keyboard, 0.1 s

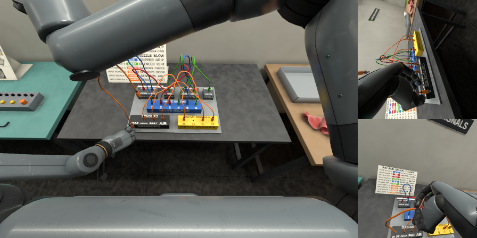R -207 266 378, -31 94 16, 43 -1 90, 0, tips 17 37 108, 24 51 109, 6 45 63, -14 42 56. L -247 590 280, -28 73 62, -89 5 -45, 25, tips 17 -26 123, 25 -67 125, 6 -67 125, -14 -68 121. Base. Head 0 57. Camera 714, 0 84 54, 100 0 0

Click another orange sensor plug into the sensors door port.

R> w5
